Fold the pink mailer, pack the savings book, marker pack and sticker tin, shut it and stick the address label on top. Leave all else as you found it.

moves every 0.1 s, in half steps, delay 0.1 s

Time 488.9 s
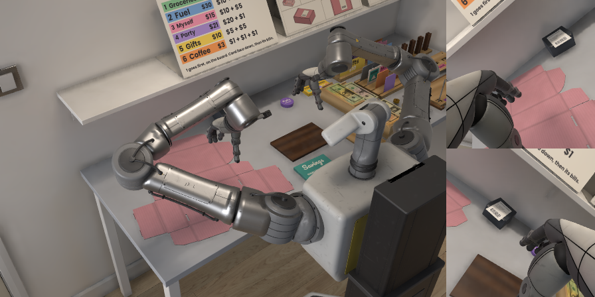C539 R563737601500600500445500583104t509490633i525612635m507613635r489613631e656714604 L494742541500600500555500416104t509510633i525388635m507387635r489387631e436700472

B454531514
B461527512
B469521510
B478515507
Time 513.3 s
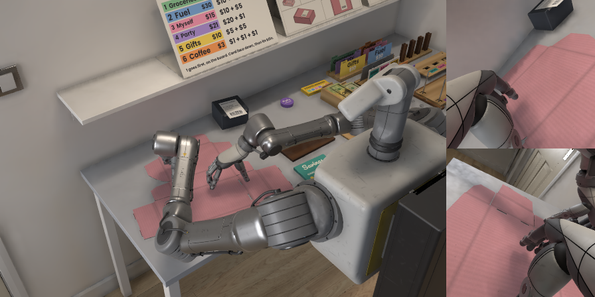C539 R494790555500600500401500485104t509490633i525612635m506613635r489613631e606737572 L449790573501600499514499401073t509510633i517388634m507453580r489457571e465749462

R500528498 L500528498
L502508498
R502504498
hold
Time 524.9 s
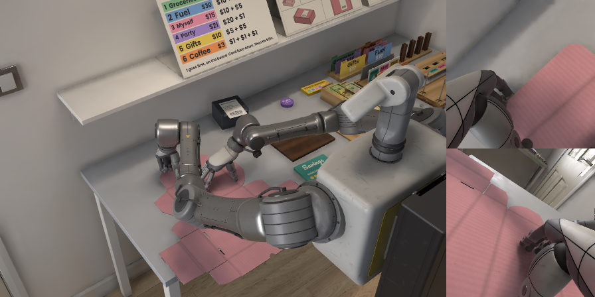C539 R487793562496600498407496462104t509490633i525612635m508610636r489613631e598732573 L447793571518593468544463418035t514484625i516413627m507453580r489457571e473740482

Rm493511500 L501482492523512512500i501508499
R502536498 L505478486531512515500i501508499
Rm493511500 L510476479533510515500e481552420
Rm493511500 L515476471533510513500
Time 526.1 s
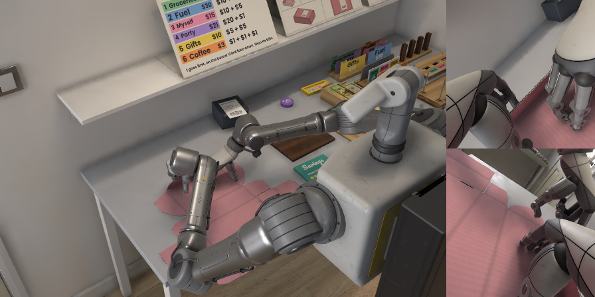C539 R487793562497600499407497462104t509490633i525612635m506615635r489613631e597732573 L457787552499600504536504407034t514484625i516415626m507453580r489457571e471763443

L494458495t500502501i501504501
R504528498501502486500t500502500 L480442500t499505504i501499506
R504518496t500503501m496505501 L467446493t498508508i501494511
R504500496501504484500 L446454477t498507507i500488509
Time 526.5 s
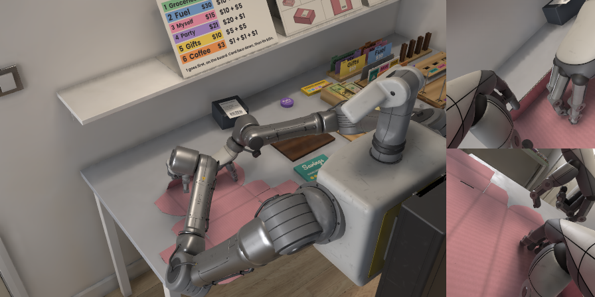C539 R487793562498600499407498462104t509490633i525612635m505616634r489613631e597732573 L455778550499600503536504407036t513487628i517416629m507453580r489457571e467760443

R502478496503504484500t501506502i500498500m499499501r500498500 L429464463t499502502i499497498
R498464498503508488500t501508501i500495501m502490501r500495500 L424472455t500502500i500498498
R494456499502514496500t502510500i500492500m504486500r500492500 L434478452t500501500i500496500
R490462503502522502500t501509499i500491500m502486499r500490500 L448488455498500500500t499505501i500490503
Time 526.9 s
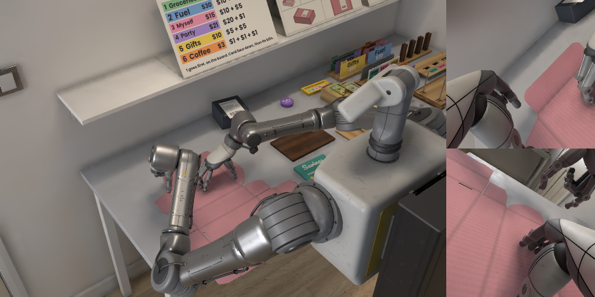C539 R487788562504600499406504467097t510498635i525609636m505612636r489610631e595729574 L440772543500600503536503407045t512492633i516409633m507453580r489457571e459755436

R483470508501528508500t501508500i500490500m501490500r500489500 L456498458t499509501i500490502
R479476510501532510500t501508500i500490500m500491500r500489500 L458504460496500500500t498511500i500490500
R479476510501532512500t502510500i500489500m500491500r500489500 L458504460t498511500i500490499
R479476510501532512500t502511500i500489500m500489500r500489500 L459502460498500500500t498510500i500491499
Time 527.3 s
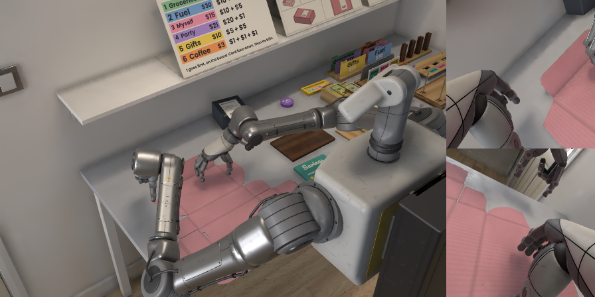C539 R482781564498600500401498490069t512510634i525594636m506596635r489594631e596731573 L429772534500600501536501407064t510504634i516394635m507453580r489457571e456753429

R481478508501530510500t501509500i500489500m500489500r500489500 L463502460498500500500
R487486505501518508500t500502500i500495500m500494500r500495500 L476500474
Rt500502500i500496500m500495500r500496500 L493500491498500500500
Rt500504500i500497500m500498500
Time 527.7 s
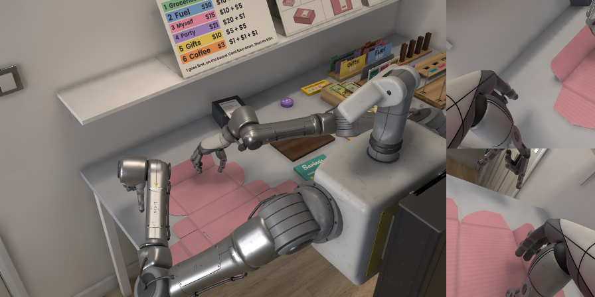C539 R479778566492600501400492504053t513517634i525584636m506586635r489585631e596735571 L423772528500600500536500407074t509510632i516388634m507453580r489457571e454751425

R504500500500500500500t501518497i499489498m500494499
Rt500501500i500499500m500498500
Rt499496500i500503500
Ri501506501 L502496498
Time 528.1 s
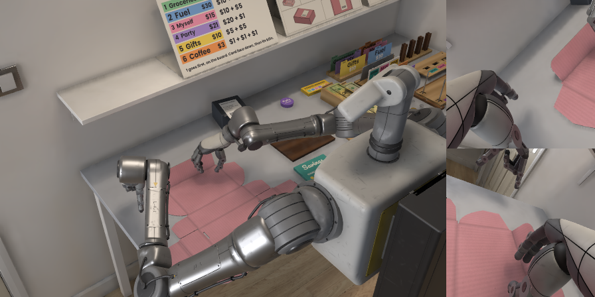C539 R479779566493600501400492504039t515525633i524579635m506582635r489584631e596735571 L423772528500600500536500407073t509510632i516388634m507453580r489457571e454751425

R502498498
hold
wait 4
R504500498
hold
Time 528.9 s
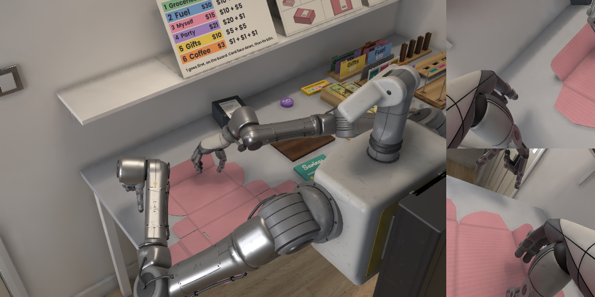C539 R479779566492600501400492504049t513519634i525583635m506583635r489584631e596735571 L423772528500600500536500407073t509510632i516388634m507453580r489457571e454751425

hold
hold
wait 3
B497502500
B487508501
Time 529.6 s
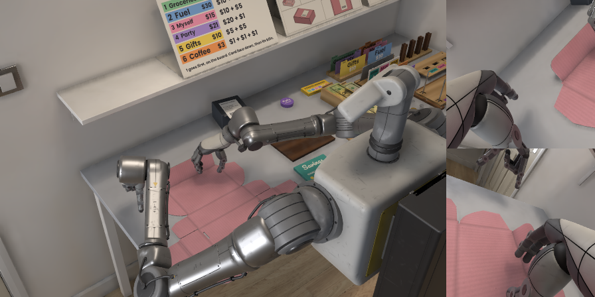C539 R479779565493600501400492504049t513519634i525583635m506583635r489584631e596735570 L423772528500600500536499407073t509510632i516388634m507453580r489457571e454751425

B474517501
B463525501
B456530501
B453532502
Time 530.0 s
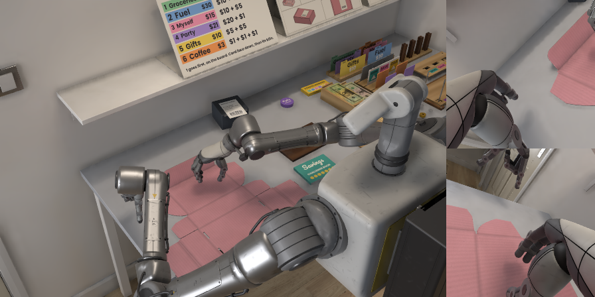C539 R479778548492600501400492503049t513519634i525583635m506583635r489584631e596735554 L424772510500600500536500407073t509510633i516388634m507453580r489457571e455751407

B455531502
L502500504 B462526502
R502500504 B472518501
B485509501
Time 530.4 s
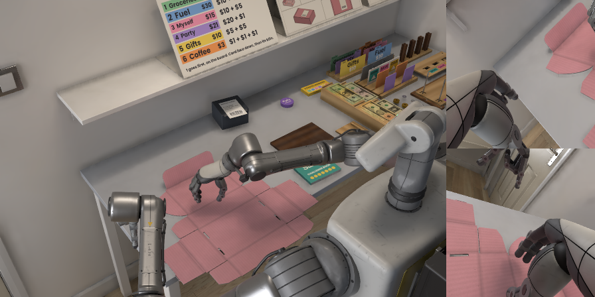C539 R479778527493600501400493503049t513519634i525583635m506583635r489584631e596735534 L424772489501600500537500407073t509510632i516388634m507453580r489457571e456751388

hold
hold
hold
hold
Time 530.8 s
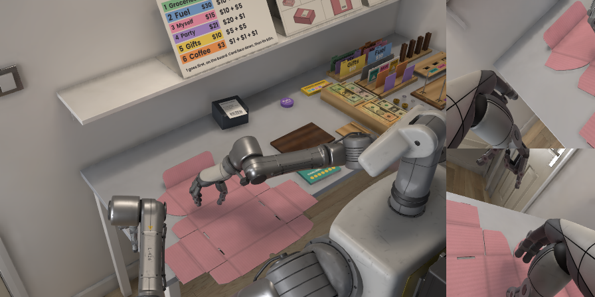C539 R479779527493600500400493503049t513519634i525583635m506583635r489584631e596735533 L424772489500600499537499407073t509510633i516388634m507453580r489457571e456751386

hold
hold
hold
R497494538497514506500t500501500i500499500m500499500r500499500 L542510502t500499501
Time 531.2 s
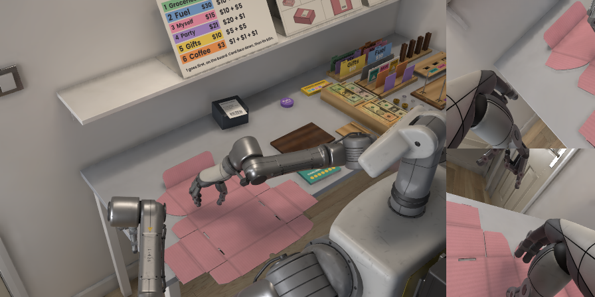C539 R479779526492600501400492503049t513519634i525583635m506583635r489584631e596735533 L424772488500600500537500407073t509510632i516388634m507453580r489457571e456751386

R491488572495528514500t500503500r500497500 L582522500t501496501i500504501
R490486587492534517500t501510499i499495499m500497499 L604528500t501493501i500507501
R490486587494534518500t500501500i500499500m500499500 L604528502t502491501i500510501
R488486589495534516500t500507499i500495500m500497500 L602532501t501492500i500510500
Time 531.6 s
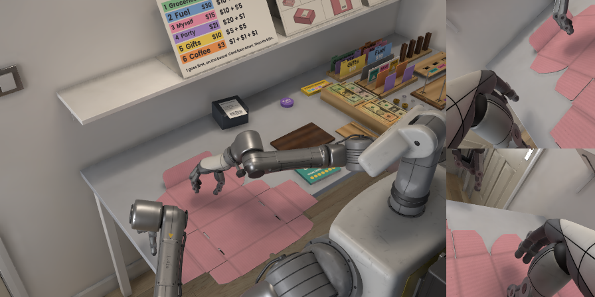C539 R476776543482598499405483525040t514525634i525580635m506581635r489581631e597738532 L442777489500600500537500407063t510504634i516396636m507453580r489457571e463759384

R488488589495536516500t499497501i500500501m500500501 L594534501i500510500
R488486589494536518500 L564546502500502500500t500500499i500510500
R488488585497536516500t500499501i500499500m500499500r500498500 L532558501t498512498i500510500
R479490576501536512500t500501500m500497500r500497500 L512558499i500511500
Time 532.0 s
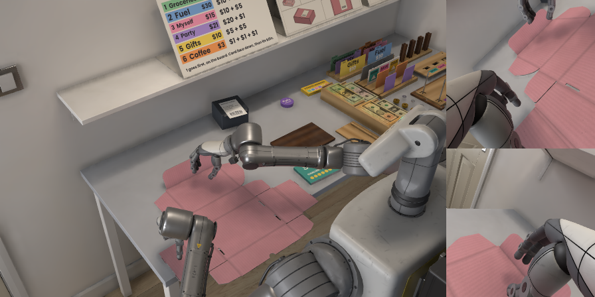C539 R473774564471596500418475552040t514523635i525579636m506580636r489580631e594740529 L456789489500600500536500407058t509506634i516410636m507453580r489457571e471766383

R468496563503536508500 L504548498t500495500i500502500
R457500550508536503500r500499500 L500526498t502477501i501509499m500500498r500500498
R452502542512538497500 Lt500498500i500502500m500499500r500500501
R448504537514538495500 L500506496t500504499i500503500m500500501r500500501
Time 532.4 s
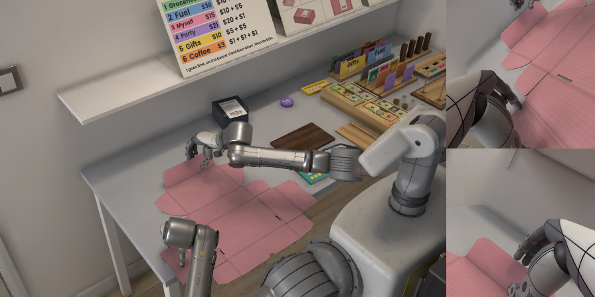C539 R465774574471595510432472568037t514524634i525578636m506577636r489578631e580740522 L456793489500600500536500407045t511495635i517416635m507453579r489457570e474767381

R449508533513536495500t500502500i500498500m500498500r500498500 Lt500503499m500500501r500500501
R468518519508524497500t500503500r500496500 Lt501495499
R489530505506510501500t501513497i499492498m500496498 Lt502491500
R504538500t500502500i500498500m500498500r500498500 Lt502489500
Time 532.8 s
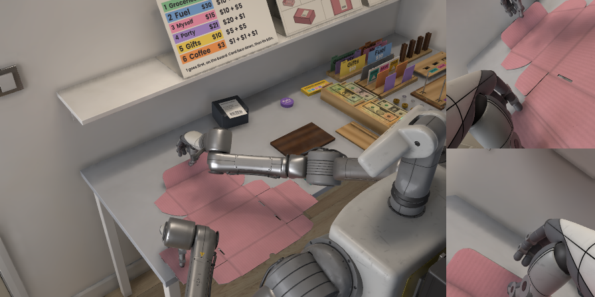C539 R458778579476595520444470577031t515528634i525574635m506575635r489575631e566736514 L456793489500600501536501407046t511496634i517416635m507453580r489457571e474768381

R504538500t500507498i500496499m500497499 Lt502488500
R502524500t499495501i501502501m500500501 Lt502489500
Lt500498500i500502500
R502498498 Lt500486499i501517497m500500498r500500498
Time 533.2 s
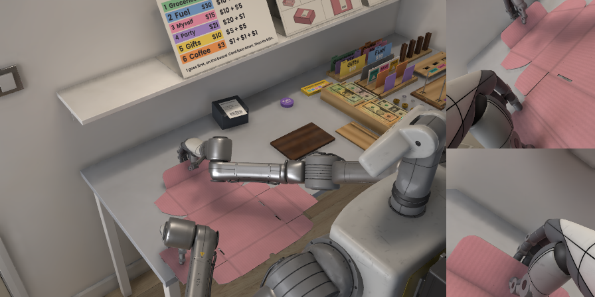C539 R458784579476595521444469577028t515529634i525573635m506574635r489574631e564737511 L456793489500600501536501407038t512488634i517416635m507453580r489457571e474768381

L502506498t502473496i503530493m500500496r500500497
Lt503464493i504535490r500500497
R502498498 Lt502470493i502518494m500500497r500500497
Lt497515503i497474506m500500502r500500503
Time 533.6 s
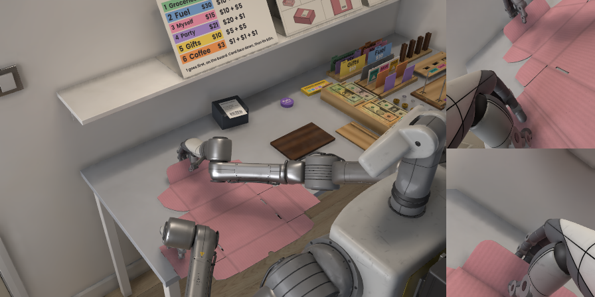C539 R458784579476595521444469577030t515528634i525574635m506574635r489574631e564737511 L456794489500600500536500407000t517460629i520448627m507453576r489457568e474768381

Lt495526505m500501504
Lt495527505
L502506498t497521502i499487502m500500502
L500514496t497520500i500497500
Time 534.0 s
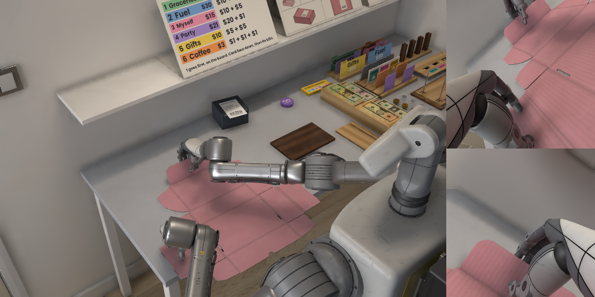C539 R458784579476595521444469577030t515528634i525574635m506574635r489574631e564737512 L456793489500600500536500407027t514478634i516417635m507454580r489457571e474767382

L502500498
Lt498515499i500501500
Lt500500499i500503500
Lt502490500
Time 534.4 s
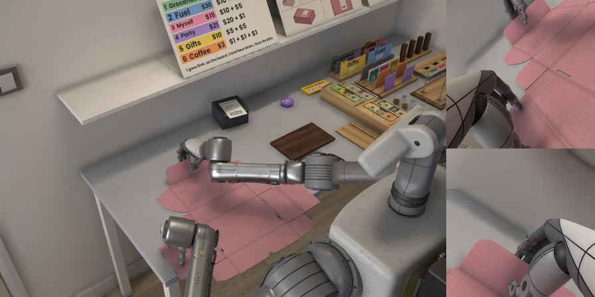C539 R458784579476595521444469577030t515528634i525574635m506574635r489574631e564737512 L456793489500600500536500407042t511493634i516416635m507453580r489457572e474767382

Lt502489500
hold
Li500502500
hold
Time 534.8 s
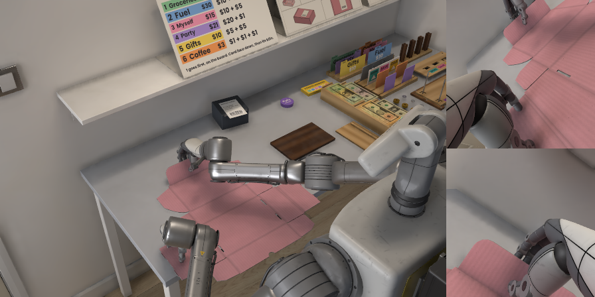C539 R458784579476595521444469577030t515528634i525574635m506574635r489574631e564737512 L456793489500600500536500407031t513482634i516416635m507453580r489457572e474768382

L500502498i500502500
L500512496
L501518494i500502500
L501522494
L501524494t500500501i500503500
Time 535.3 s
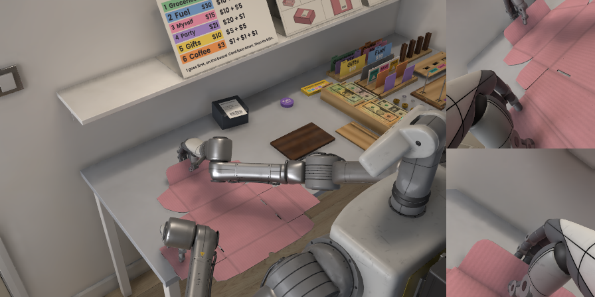C539 R458784579476595521444469577030t515528634i525574635m506574635r489574631e564737511 L456793489500600501536501407030t513481633i516416635m507453580r489457572e474767381

hold
Li500504500
hold
hold
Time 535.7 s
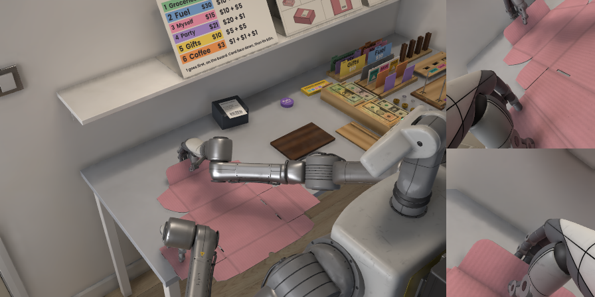C539 R458784579476595521444469577030t515528634i525574635m506574635r489574631e564737511 L456793489500600501536501407030t513481634i516416635m507453580r489457572e474767381

Rt500502500i500497500m500497500r500497500 L500526496t500501501i500505500
Rt501504500i500495500m500495500r500495500 L500528496
Ri500495500m500495500r500495500 L501528494
Rt501504500m500495500r500495500
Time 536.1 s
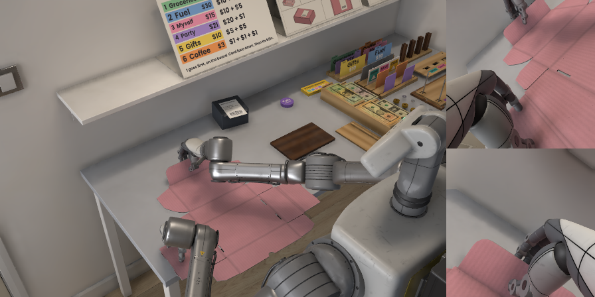C539 R458784579476595521444469577023t515531634i525570636m506570635r489570631e564737511 L456793489500600500536500407030t513481634i516417635m507453580r489457572e474767382

Ri499500500m500495500r500495500 Li500505500
Rt500503501m500495500r500495500 L501526494
Rt500503501m500495500r500495500
Rt501504501i500501500m500494500r500500499
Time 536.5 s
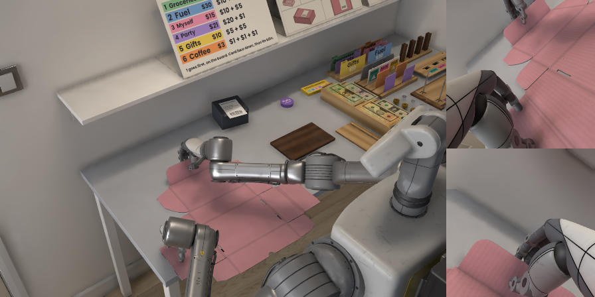C539 R458784579476595521444469577017t516534635i524570636m506564636r489565632e564737511 L456793489500600500536500407030t513482634i516417636m507453580r489457572e474767382

Rt501506500m500494500r500502500
Rt501507500m500499500r500502500
Rt501507500m500500499
Rt501506500
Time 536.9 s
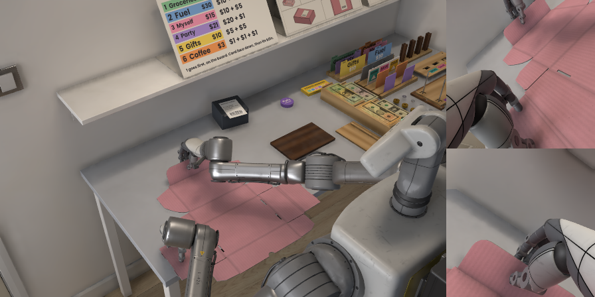C539 R458784579476595521444469577009t517541635i525571636m506562636r489566631e564737511 L456793489500600500536500407030t513482634i516417636m507453580r489457572e474767382

Rt500503499i500498500m500497499r500499500
Rt501508497i500494499m500494498
Rt501513494i499491497m500492497r500498499
Rt501515493i499491497m500492496r500497499
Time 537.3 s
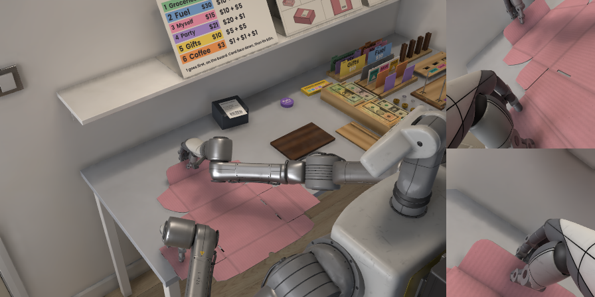C539 R458784579476595521444469577003t518544634i524566635m507561636r489565631e564737511 L456793489500600500536500407030t513482634i516417636m507453580r489457572e474767382

Rt501515494m499491496
Rt501514495r500499500
Rt501514495r500499500
Rt501514495
Rt500514495 Li500505499
Rt500514495r500498499
Rt500514495
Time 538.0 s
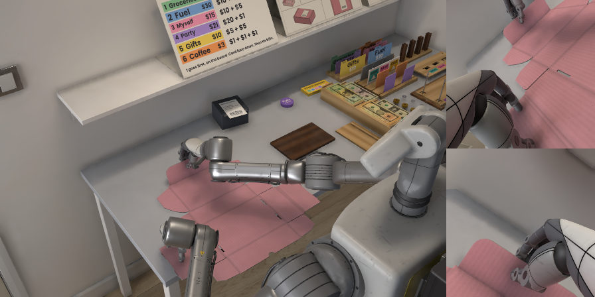C539 R458784579476595521444469577002t518545634i524564634m506561636r489564631e564737511 L456793489500600500536500407029t513481634i516418635m507453580r489457572e474767382

R500500502t500514495 Li500504500
Rt500514495r500499500
Rt500514495i500496499
Rt500514495
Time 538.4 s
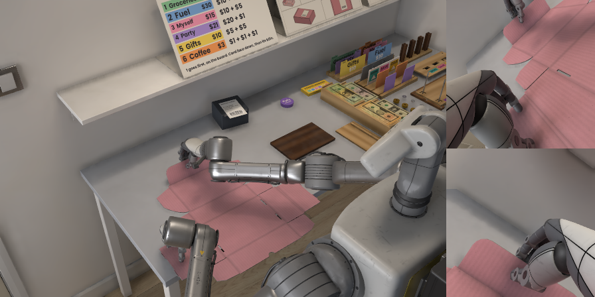C539 R458784579476595520444469577002t518545634i525564634m506560636r489564631e564736511 L456793489500600500536500407029t513481634i516418635m507453580r489457572e474767382

Rt500514495r500498499 Li500503500
R500498500t500514495
R507468489t499514495 Li501502501
R517428471t499514495
R528404460t499514495m500491496
R530402457t499513495 Lt500500499
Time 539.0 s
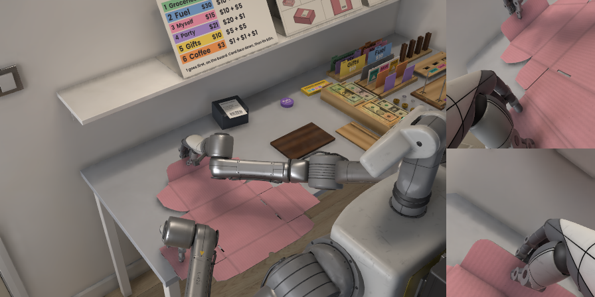C539 R460774576475595521444468577000t518546634i524563634m506560636r489563630e571740515 L456793489500600500536500407029t513482634i516419636m507453580r489457572e474767382

R534408453498498500500t499512495e541502532 Li500501500
R539412447498498502500t498512495m500491496e543498534 Li500501500
R546418440500498504500t498512495e542508524 Li501500500
R548424434501498506500t498512495e537516509 L501526494t500500501i500499500
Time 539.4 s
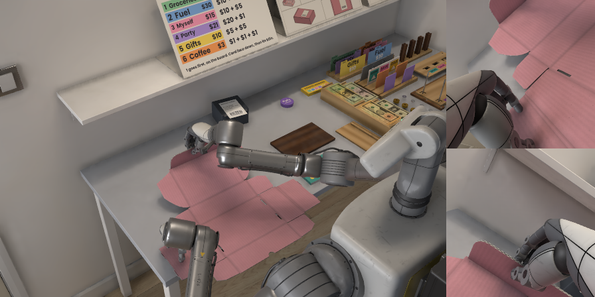C539 R468755565473594521444467576000t518546634i524562633m507560636r489562630e581741521 L456793489500600502536502407030t513482633i516419635m507453580r489457572e474768381

R553434427509498511500t498513495i500499500e544530500 Lt500499501
R558446419519500516500t498513495e551544491 L501528494
R562462417524500520500t498513495e558554483 Lt500500501
R560472421526498522500t498513495e558556477 Li500499500
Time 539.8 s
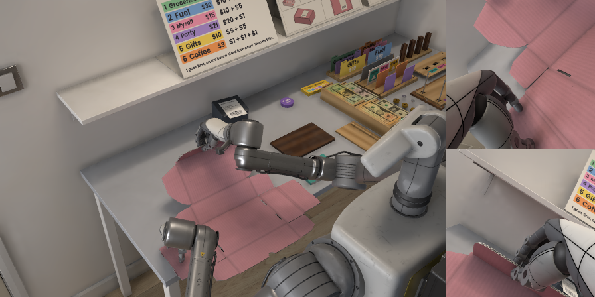C539 R481740548462586532448451570000t518545634i524562634m507560635r489562630e591750520 L456793489500600501536501407029t513481633i516418635m507453580r489457572e474767381

R557482423526498522500t498513495e561556471 Li500499501
R557488425526498522500t498514495e561552467
R559496423526498524500t498514495e566552464 Lt500501501
R560504421526498524500t498514495e570552460 Lt500501501
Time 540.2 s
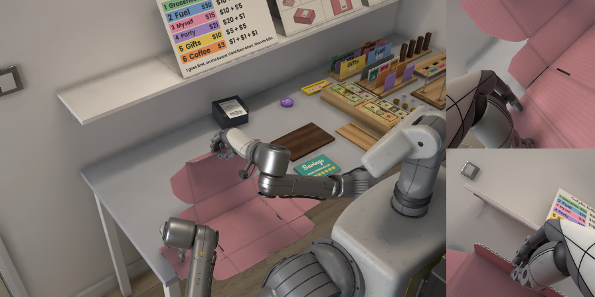C539 R492736533447570548458429557000t518545634i524562634m507560635r489562630e604761513 L456793489500600501536501407029t513481634i516418635m507453580r489457572e474767381

R562514417526498522500t498514495e574550457
R566522414528496523500t498514495e581546453 Li500498500
R566532416528496523500t498514494m499492497e587542454
R566542418528498523500t498513494e584534456
